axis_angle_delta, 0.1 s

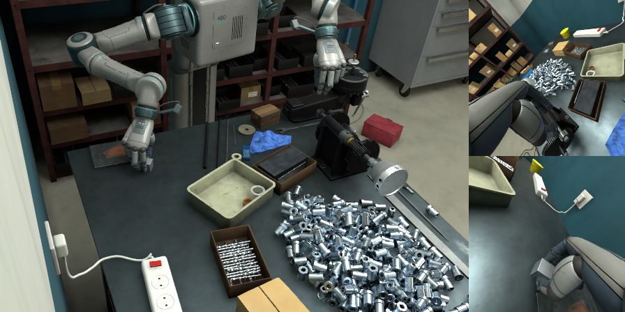R 410 -488 18, 0 0 -100, 64 -77 0, 22, tips 16 29 122, 23 66 123, 6 67 123, -8 29 71, -16 30 61. L 607 -20 242, 0 0 -100, -90 43 0, 26, tips 15 -27 122, 23 -68 123, 6 -68 123, -9 -31 78, -18 -32 70. Camera 1434 -964 932, -62 49 -62, 58 81 6

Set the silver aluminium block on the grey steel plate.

right position: -0.2 -0.1 1.5; gripper: 0.7; thumb: 0.1 2.3 -1.0; index: -0.1 -1.3 -0.3; middle: 0.0 -1.4 -0.6; ring: 0.0 -0.1 -0.4; little: 0.1 0.0 -0.1
left position: 0.0 0.0 0.0; gripper: 2.6; thumb: 0.0 0.0 0.0; index: 0.0 0.0 0.0; middle: 0.0 0.0 0.0; ring: 0.0 0.0 -0.1; little: 0.1 0.0 0.0
